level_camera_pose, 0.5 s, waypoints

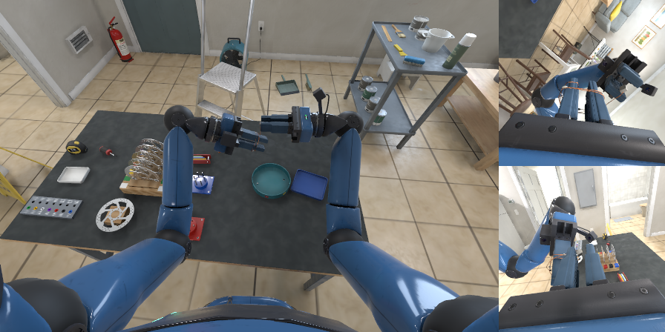R 44 423 457, -100 4 7, 7 0 100, 16. L 33 458 414, 94 34 -3, 33 -85 42, 16. Base. Camera 1642, 0 81 59, 100 0 0
R511606364400504507507500600016 L508614353594534497533415542016 B500500500

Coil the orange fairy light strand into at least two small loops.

R514605364
